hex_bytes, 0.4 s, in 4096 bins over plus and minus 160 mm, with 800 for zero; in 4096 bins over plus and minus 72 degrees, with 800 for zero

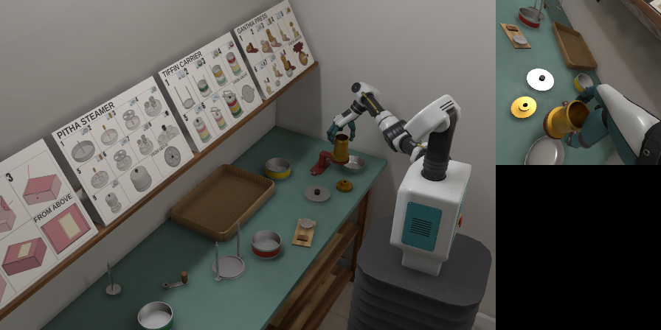R 400 1279 2045, 0 100 0, -98 0 -20, 68, tips 15 5 124, 24 88 125, 7 88 126, -10 40 66, -21 39 60. Base. Camera 1457, 0 57 82, 100 0 0

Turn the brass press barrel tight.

81980D80180380A7E39A880388D8018007798018067767FB800800800800800800800800800
